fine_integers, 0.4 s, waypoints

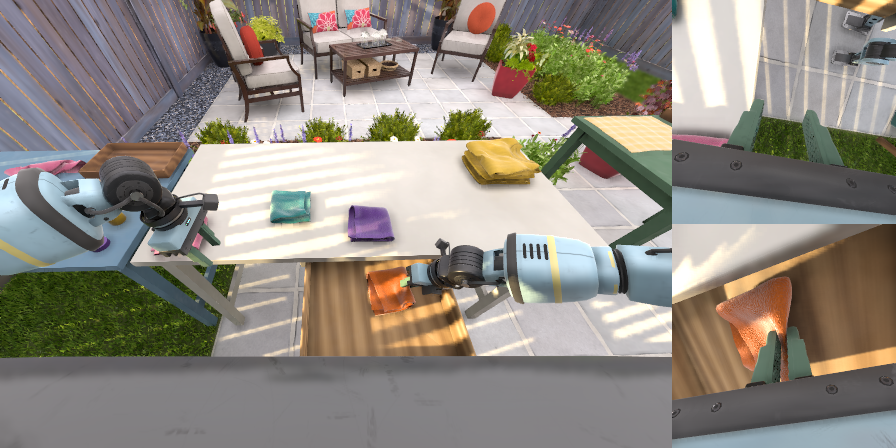R 440 -208 729, 21 36 -91, 1 -93 -36, 9. L 439 289 911, 0 -17 -99, -100 1 0, 45. Base. Head 0 52. Camera 162 0 1361, 62 0 -78, 0 -100 0
44040,-20775,72939,-27536,436,-2986,941,43908,28909,91148,21240,-21410,1872,4481,0,0,0,-13,8990

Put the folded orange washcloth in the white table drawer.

44962,-22469,71094,-28331,439,-3066,665,43899,28906,91118,21239,-21410,1872,4481,1,0,0,13,8983
